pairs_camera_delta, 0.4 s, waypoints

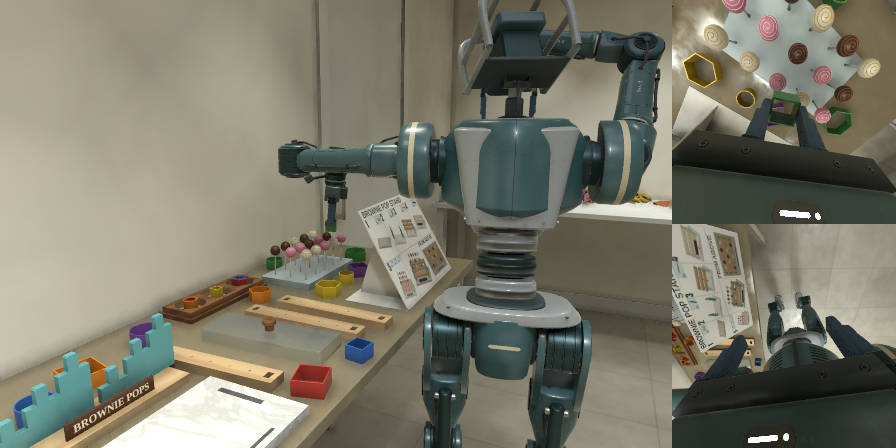R 458 -278 1359, 1 98 21, 96 4 -27, 110. L -16 -11 1659, -9 97 22, 8 -22 97, 35. Base. Camera 527, -2 -98 -21

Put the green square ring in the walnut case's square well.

R: position x=+0 y=+0 z=+0 | L: position x=-128 y=+22 z=-85 rotation rx=-0.5 ry=-25.6 rz=-5.9 grip=-4 | base forward=+0 left=+0 turn_left=+0.0
